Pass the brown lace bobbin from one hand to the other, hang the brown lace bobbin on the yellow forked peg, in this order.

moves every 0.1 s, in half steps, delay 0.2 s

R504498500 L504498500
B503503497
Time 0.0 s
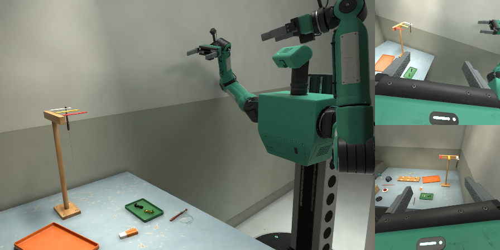C513 R510491596432522430427481566110e567535705 L562484470422524558559497581110e605560416

B509509489
B518518478
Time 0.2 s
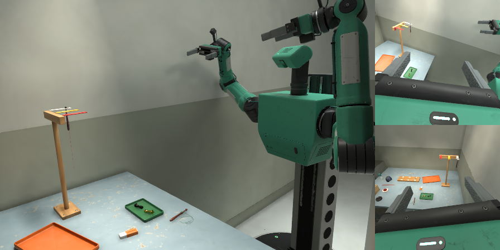C513 R510491596432522430427482566110e568535706 L562484470422524558559496581110e605560416

B528527468
B536535459
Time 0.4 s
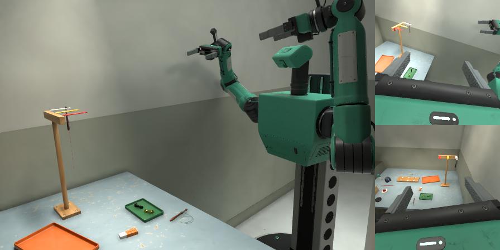C513 R511491596430522432428482567110e569535704 L560483470423524559560497580110e602560414

B541540452
B546543447
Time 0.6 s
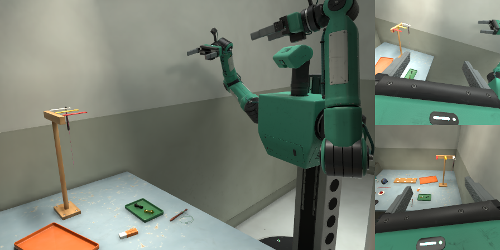C513 R510491594427522435432482571110e573534700 L552483464426524563564497576110e594560409

B548545445
B547544447
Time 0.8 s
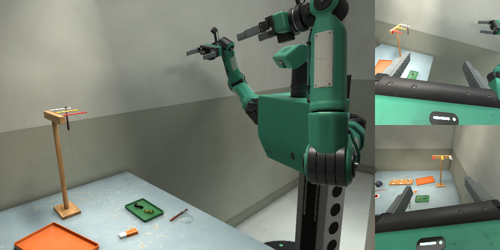C513 R508491590422522441437481576110e579534693 L541484458431524568570496572110e580560401

B543541450
B539536455
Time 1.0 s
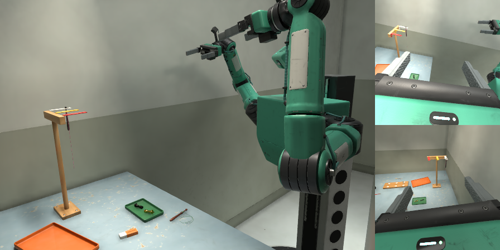C513 R507491588419522446442481579110e585535684 L532484454435524572574496567110e562560393

B532531462
B523523472
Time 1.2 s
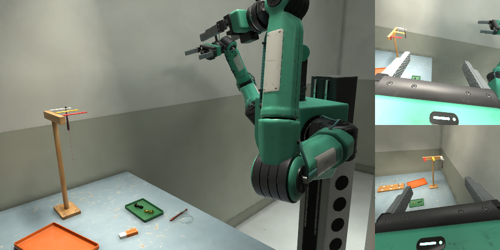C513 R505491584414522453449481584110e590535675 L517484449442524578580496560110e546560386

B513513484
hold
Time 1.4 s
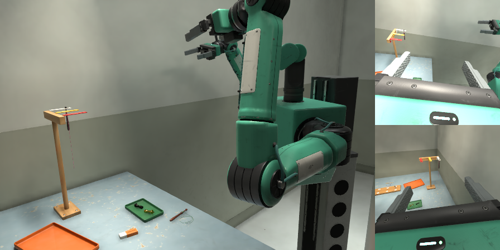C513 R503491583412522458454481587110e594535668 L509484447446524581583496556110e533560383

L506496509
hold
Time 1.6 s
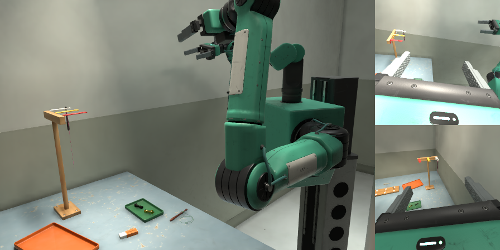C513 R503491582411522460456481588110e596535665 L506484446448524582584496554110e527560381

hold
hold
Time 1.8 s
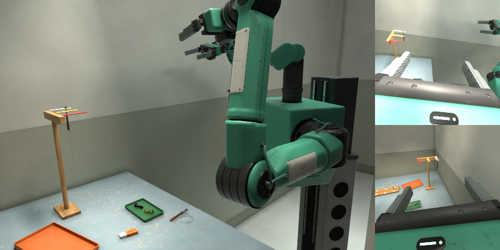C513 R504491583411522460456482588110e596535665 L507484447448524582584497554110e527560381

hold
hold
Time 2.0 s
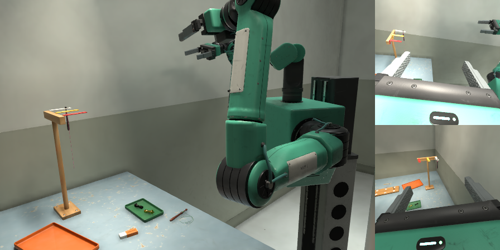C513 R503491583411522459455482588110e596535665 L506484447448524582584497554110e527560381

R504498501
hold
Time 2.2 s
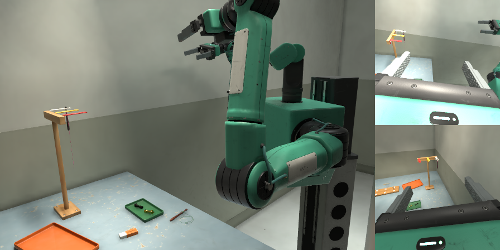C513 R503491583411522459455482588110e596535665 L506484447448524582584496554110e527560381

hold
L497524505499492496500
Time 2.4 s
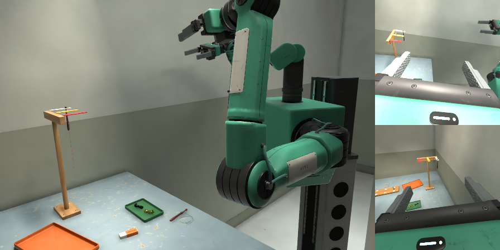C513 R503491583411522459455482588110e596535665 L506484447448524582584497554110e527560381

L491550513500482492500
L487572520499472488500
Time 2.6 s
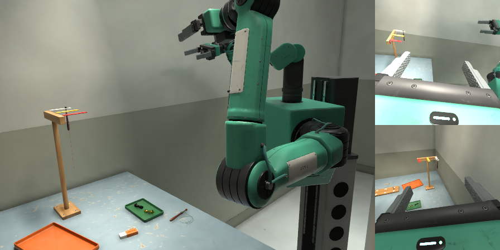C513 R503491583411522459455482588110e596535665 L506484447447524582583496555110e527560381

L485584521498468486500e518542481
L483592523498466486500e516544483
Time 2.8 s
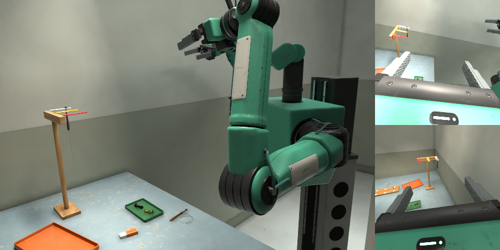C513 R503491583411522459455482588110e596535665 L504491449442526577579493561110e528563380

L483594523498466486500e515536488
L485592523498466484500
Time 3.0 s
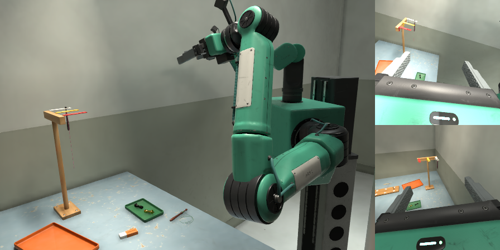C513 R503491583411522459455482588110e596535665 L503500451434530569570490571110e530567377

L485594523498466484500
L485594521498466484500
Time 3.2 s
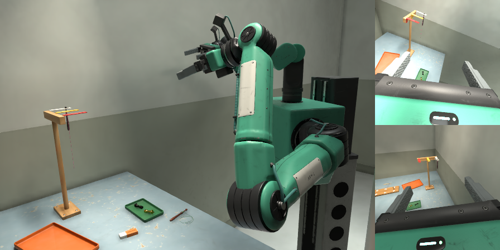C513 R503491583411522459455482588110e596535665 L500510454428534560560487579110e532571376

L485592521498466484500
L485592523500466484500e506498492
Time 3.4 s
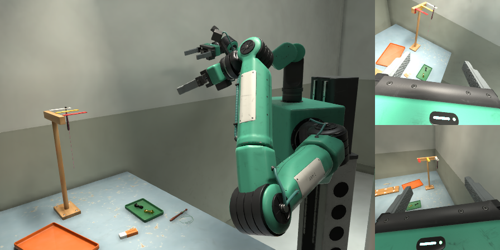C513 R503491583411522459455482588110e596535665 L499520456423539551549485586110e533573375

L488592524500466485500e506488492
L489594521498466486500e506474492
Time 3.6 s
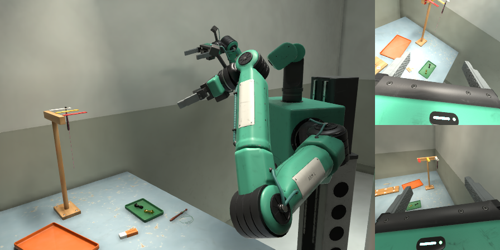C513 R503491583411522460455482588110e596535665 L497530459420543540536482591110e533575375

L489592521498468484500e501464496
L487592522498468484500e491462504
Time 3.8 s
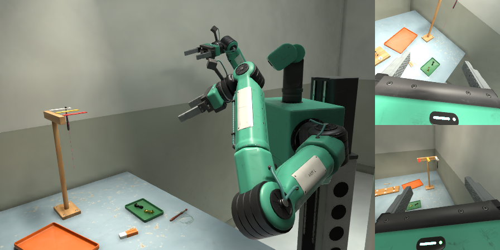C513 R503491583411522459455482588110e596535665 L495538461418547532527481595110e534574374

L487594522498466484500e481454515
L489594521498466484500e476446527
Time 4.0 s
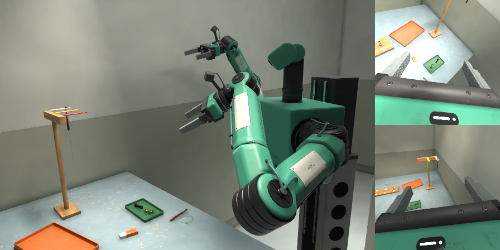C513 R503491583411522460455482588110e596535665 L494548463417551522514481597110e534570374

L491592521500466484460e471448532
L492594523500466484460e466446542
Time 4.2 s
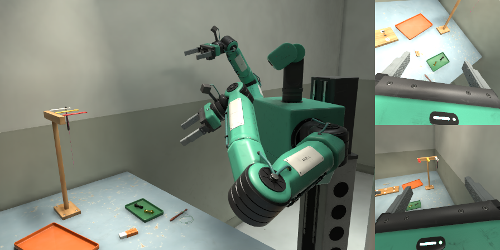C513 R503491583411522460455482588110e596535665 L492560466418557509497481598110e532565375

L492592523498466484460e462442551
L492594523498466484469e460448558
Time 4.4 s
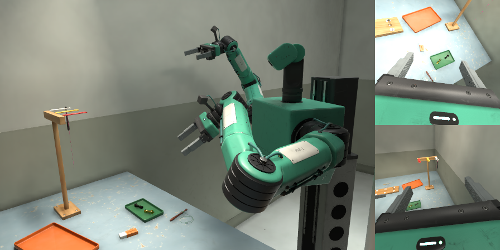C513 R503491583411522460455482588110e596535665 L491568468421561501487482597098e529560378

L493594522500466484500e462448566
L494592522500466484500e461454572
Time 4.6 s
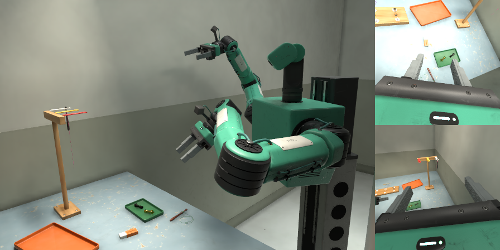C513 R503491583411522460456482588110e596535665 L489581471426566488471484594048e525554384

L493592522500466484500e463456578
L494592524500466484500e464460584
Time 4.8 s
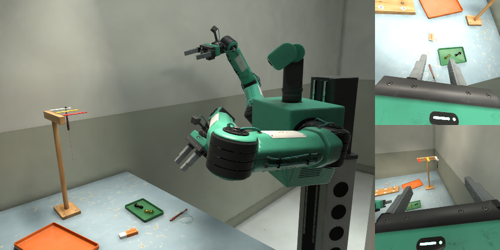C513 R503491583411522460456482588110e596535665 L488591473432570479458486590045e521549391

L496590524500466484500e467470585
L495588522498466484500e465506580
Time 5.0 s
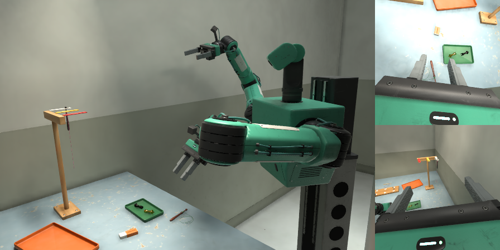C513 R503491583411522460456482588110e596535665 L487601476439573470447489584045e517544399

L495586522498468486500e465540565
L497572519501474487500
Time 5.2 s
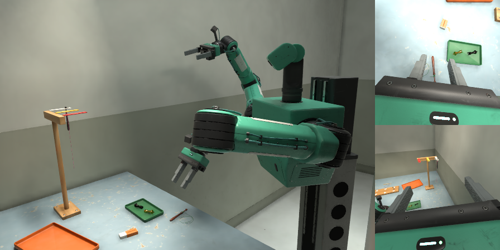C513 R503491583411522460456482588110e596535665 L487610478448576462436493576045e513540408

L498556515501480489500
L500530506
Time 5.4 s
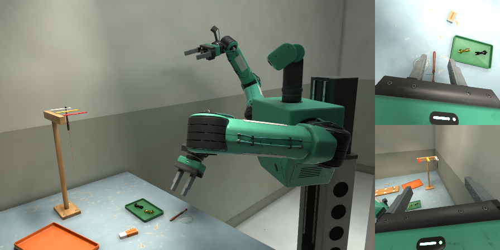C513 R503491583411522460455482588110e596535665 L486619481456578457427497569045e510544415

L502508501499496498500
hold
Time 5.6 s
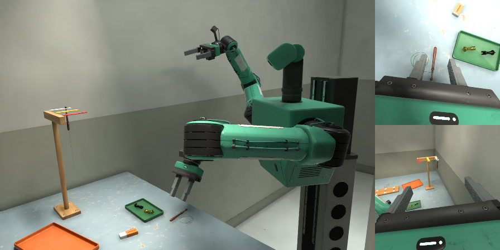C513 R503491583411522460455482588110e596535665 L485624482462580454423500564045e508549419

L502498499
hold
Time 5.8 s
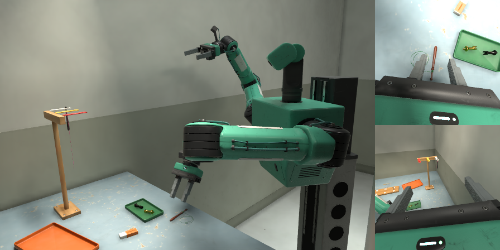C513 R503491583411522459455482588110e596535665 L485625482462580453422500563045e507550420

hold
L503498497
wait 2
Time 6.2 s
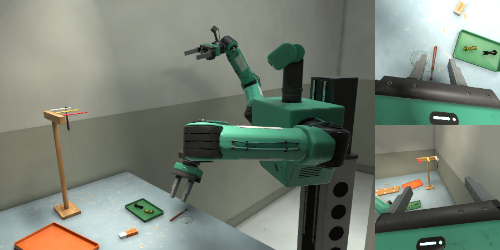C513 R503491583411522459455482588110e596535665 L485625482462580453423500563045e507551420

hold
L503520495501500502485
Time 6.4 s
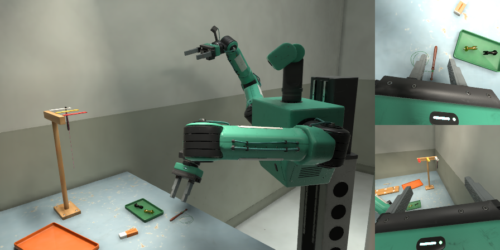C513 R503491583411522459455482588110e596535665 L486625482462580453423500563045e507551420

L504542493
L504552493
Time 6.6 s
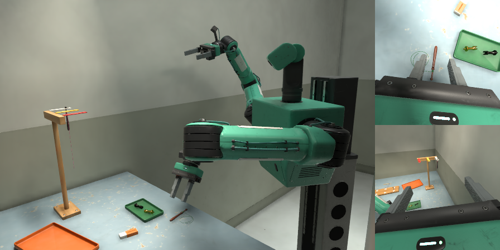C513 R503491583411522459455482588110e596535665 L485625482462580453423500563044e507550420

L503548495
L501540496
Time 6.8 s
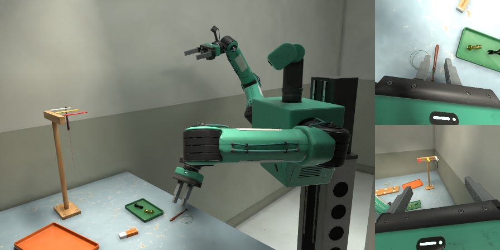C513 R503491583411522459455482588110e596535665 L486629482462580454423500563030e507553420

L501530496
L501514496
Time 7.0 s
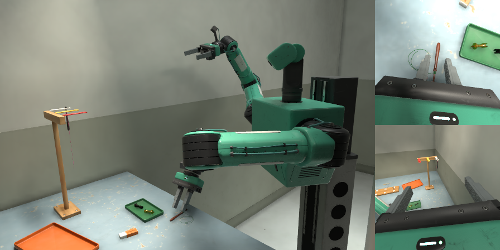C513 R503491583411522459455482588110e596535665 L486636481462580453423500563030e506556420

hold
hold
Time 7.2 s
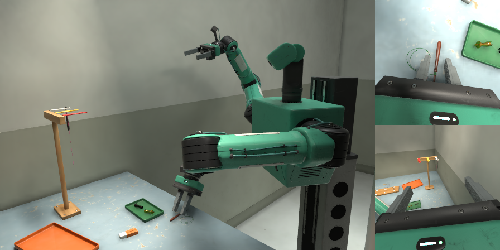C513 R503491583411522459455482588110e596535665 L486638481462580453423500563030e506559420

L502498499500500500470
hold
hold
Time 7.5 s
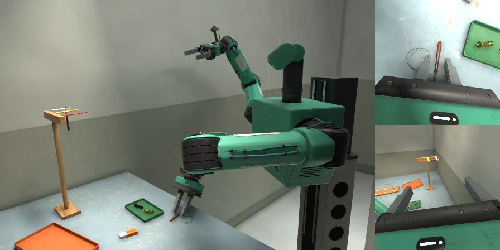C513 R503491583411522459455482588110e596535665 L486639481462580454423500563030e506559420

hold
hold
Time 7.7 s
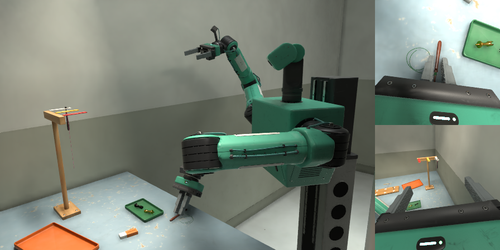C513 R503491583411522459455482588110e596535665 L486639481462580453423500563006e506559420

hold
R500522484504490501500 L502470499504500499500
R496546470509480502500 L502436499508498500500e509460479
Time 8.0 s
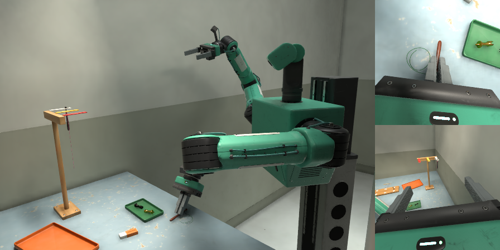C513 R503491583411522459455482588110e596535665 L486639481462580453423500563006e506559420

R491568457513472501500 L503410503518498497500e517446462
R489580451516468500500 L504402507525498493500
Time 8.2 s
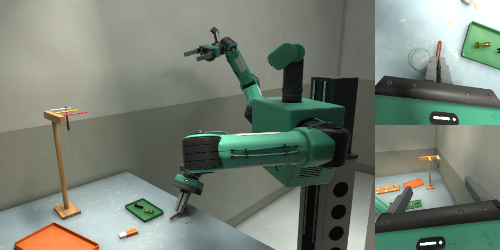C513 R503494581413522456452480585110e594536665 L486635481462581455423499563006e506558420

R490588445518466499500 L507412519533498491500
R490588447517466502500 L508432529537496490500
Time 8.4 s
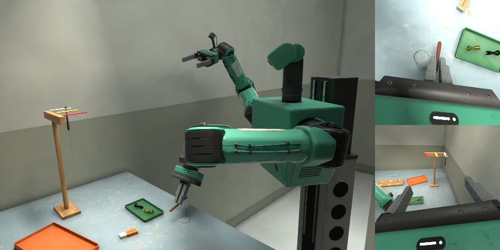C513 R501502577418525448443476578110e588542667 L486625482463584460422495562007e508552416

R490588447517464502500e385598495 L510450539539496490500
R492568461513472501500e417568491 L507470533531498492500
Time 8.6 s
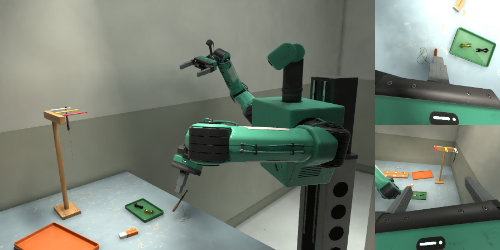C513 R500511571425528440434471569110e579549669 L486617484467590471421490561000e511549410

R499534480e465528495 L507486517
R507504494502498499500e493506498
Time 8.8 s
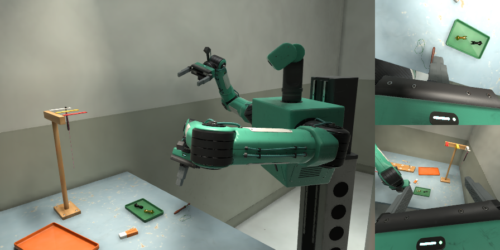C513 R498521566433532433426467558110e567560668 L487612488470594483420485558000e512549406

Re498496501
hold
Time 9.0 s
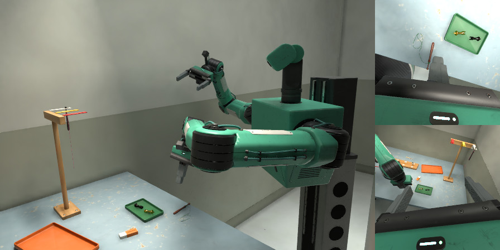C513 R498523565435532431424466556110e562564667 L487611490471595486420484557000e513550405

hold
L502510501492500502540
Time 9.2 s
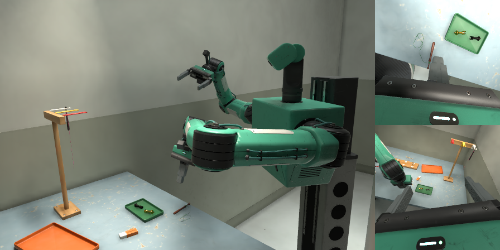C513 R498523565435533432424466556110e562564667 L488611490471595486420484557000e513550405

L505520505483502505540
R504498499 L509530510473504507537
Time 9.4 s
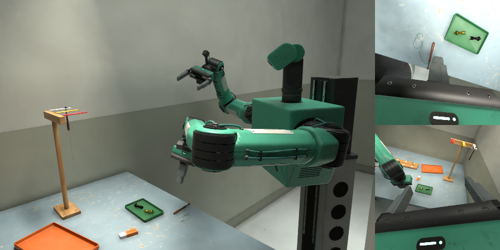C513 R498523565435533432424466556110e562564667 L487611489471595486420484557000e513550405

L507534513469504508500
L507538513467504509500
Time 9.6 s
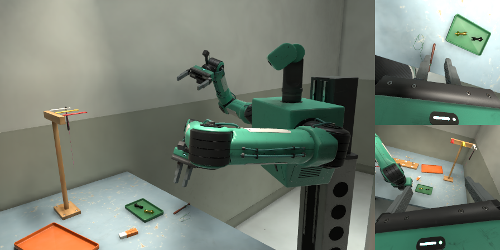C513 R498523565435533432424466556110e562564667 L488614490469593479421487559041e511550409

L509536510469502508500
L508530508475502507500
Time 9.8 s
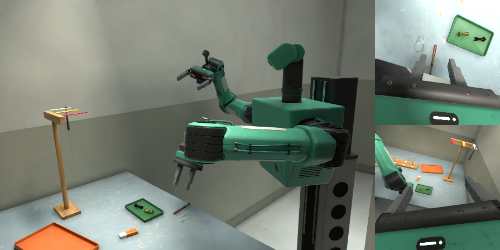C513 R498523565435533432424466556110e562564667 L489618492466589469422492562045e508549416

L506522507481502505500e491488560
L505512503488502503500e496484540
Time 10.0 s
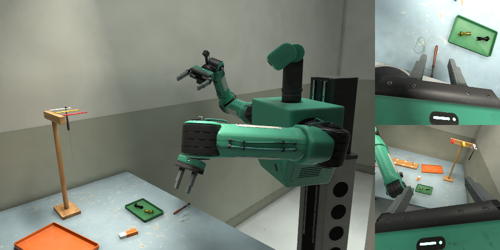C513 R498523565435533432424466556110e563563667 L489622493463584459422497563045e506550424

Le499490513
hold
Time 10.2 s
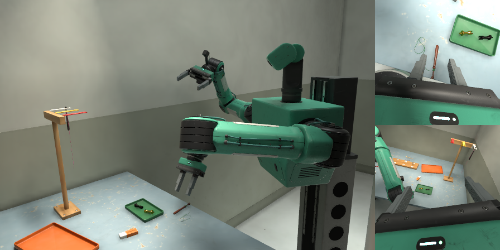C513 R498523565435533432424466556110e563563668 L490624494462580454423500564045e505549430

hold
L499522496500500500485
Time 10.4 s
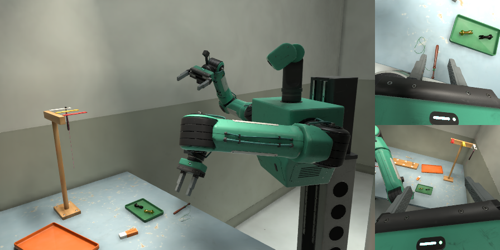C513 R498523565435533432424466556110e563563668 L490625494461580454423500564045e505548432

L497546495
L496558493
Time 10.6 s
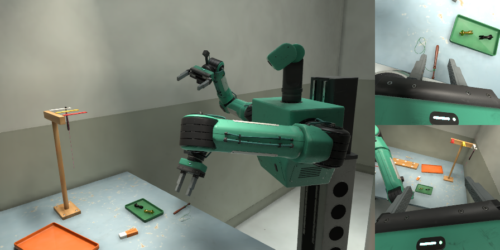C513 R498523565435533432424466556110e563563668 L490625494462580454423500564045e505548432

L498554492
L498544492
